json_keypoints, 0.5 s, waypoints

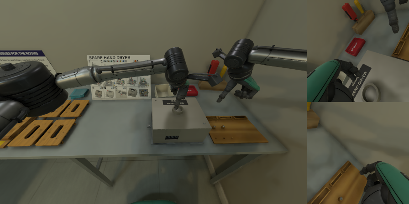R 483 -360 196, 0 0 -100, 16 -99 0, 71, tips 15 -12 123, 16 105 123, 6 44 74, -10 40 66, -21 39 60. L 484 -131 185, -1 1 -100, -87 49 1, 64, tips 15 -8 125, 24 -86 126, 7 -87 126, -10 -41 66, -21 -39 60. Base. Camera 144 -3 482, 75 -3 -66, -3 -100 0
{"right": {"points": [482.9, -360.0, 316.1, 475.3, -314.6, 196.2, 490.2, -404.7, 196.0], "thumb": [15.0, -12.0, 123.0], "index": [15.6, 105.0, 123.4], "middle": [6.4, 43.6, 74.1], "ring": [-9.8, 40.0, 66.1], "little": [-21.2, 39.3, 59.8]}, "left": {"points": [485.2, -132.4, 305.0, 447.5, -110.7, 185.5, 520.8, -151.7, 184.4], "thumb": [15.2, -7.6, 124.7], "index": [24.3, -86.4, 125.5], "middle": [6.5, -86.7, 125.8], "ring": [-9.8, -40.8, 66.3], "little": [-21.3, -38.8, 59.6]}, "base": [0.0, 0.0, 0.000]}

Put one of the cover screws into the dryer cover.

{"right": {"points": [477.1, -354.9, 290.9, 462.3, -335.0, 170.7, 493.5, -375.7, 171.1], "thumb": [15.6, 14.7, 108.6], "index": [16.1, 74.9, 107.5], "middle": [6.4, 43.6, 74.0], "ring": [-9.8, 40.0, 65.7], "little": [-20.9, 39.3, 59.8]}, "left": {"points": [472.4, -26.1, 307.9, 435.0, -4.7, 188.4, 508.1, -45.4, 187.5], "thumb": [15.3, -6.9, 124.7], "index": [24.3, -86.2, 125.5], "middle": [6.5, -86.5, 125.8], "little": [-20.5, -38.9, 59.5]}, "base": [0.1, 0.0, 0.000]}
